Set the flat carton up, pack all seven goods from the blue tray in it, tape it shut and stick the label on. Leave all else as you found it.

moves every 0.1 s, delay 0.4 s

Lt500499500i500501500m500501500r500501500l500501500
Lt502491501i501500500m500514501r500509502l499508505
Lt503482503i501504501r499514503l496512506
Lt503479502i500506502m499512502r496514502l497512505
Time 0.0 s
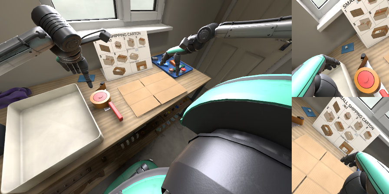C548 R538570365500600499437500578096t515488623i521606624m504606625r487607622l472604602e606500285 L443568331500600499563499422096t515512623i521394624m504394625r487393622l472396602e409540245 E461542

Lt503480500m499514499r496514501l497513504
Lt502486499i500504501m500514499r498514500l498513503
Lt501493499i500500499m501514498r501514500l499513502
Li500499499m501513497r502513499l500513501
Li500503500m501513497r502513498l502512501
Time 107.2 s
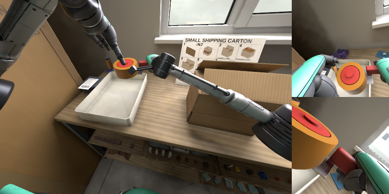C543 R502561367495586551485449585000t523565606i521568626m505530580r492526574l483526581e577553274 L474530340520595523538514409096t515517621i521390623m504391624r488390620l472393601e400530291 E514530

R505447508509499500500 L506490478499504500500t500486503i500508501m500505500e497485495
R515445512512499499500 L511491484499505500500t501476503i499514501m500508500e500486498
R525443516514499499500 L515491487499506500500t501475502m500508500e503486498
R528444516514499499500 L516492489499507501500t500508497i500492499m500497500e505486500
R533446515515499497500 L517494492499507501500e508491504
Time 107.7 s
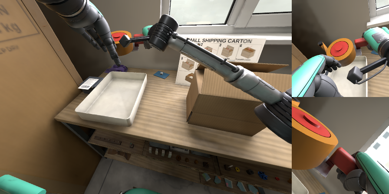C543 R501531372494577563484437576000t523565606i521568626m505530580r492526574l483526581e574540277 L475524325521595521533513406086t515505625i521406626m504403625r488402621l472402606e397520286 E514530

R536446513516499495500 L519494495499507500500e511492506
R540449511516499494500 L520495496499508500500
R542450509516498494500 L521495496500508500500t500502500
R545453505515498493500 L522496498500508500500
R548455502515499491500e522485486 L523497500499508500500
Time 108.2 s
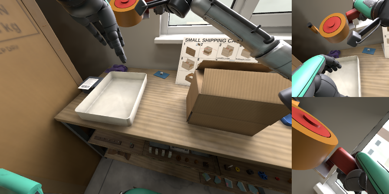C543 R514504380497560580478421558000t523565606i521568626m505530580r492526574l483526581e578531276 L483521320522596517522512403080t515499625i521405625m504405625r488403622l472402606e399514287 E514530

R550458498515499490500e524482484 L525497501499508500500
R552461495514498489500 L527498502500509501500
R554464492514498488500 L528499503500510501500
R556467489513499487500 L529500503499509500500
R557472485512499485500 L530500504499509500500
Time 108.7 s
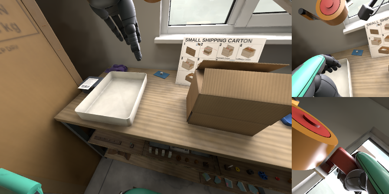C543 R538477385503533594462413532000t523565606i521568626m505530580r492526574l483526581e587524271 L495519319524596512507510401084t515503624i521404625m504404625r488403622l472402606e406512291 E514530

R560475480511499485500 L531501505500510500500
R562482476510498484500 L533502505500511500500
R561489474508498484500 L534503505499511500500
R560496472506499483500 L534503506499511501500e523498507
R559503469505499483500 L534505506500511501500
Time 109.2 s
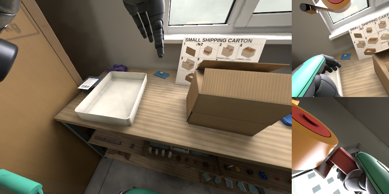C543 R572458378506504600436423507000t523565606i521568626m505530580r492526574l483526581e603508254 L512519322524597506488509401084t515503624i521403625m504404625r488403622l472402606e419511297 E514530

R557508466503498484500 L534505505500510500500
R555515466501498485500 L534507504500510500500
R552519465500497486500 L533506505500510500500
R550523464500497487500 L532507505500510500500
R547527463499497488500 L532507504500510500500
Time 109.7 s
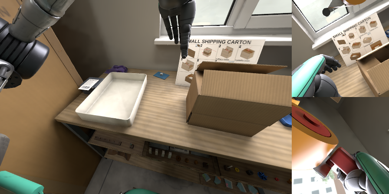C543 R601457364503488599417445496000t523565606i521568626m505530580r492526574l483526581e610504243 L529523325523597500469507405084t515503624i521403625m504404625r488403622l472402606e430512301 E514530

R545530462498496488500 L531507504499510500500
R543532461497496489500 L530508504499510501500e524503500
R540534462497496491500 L529508504500509500500e524501499
R533535467497495493500 L526508505501508500500
R527533472497495494500 L522507505500507500500
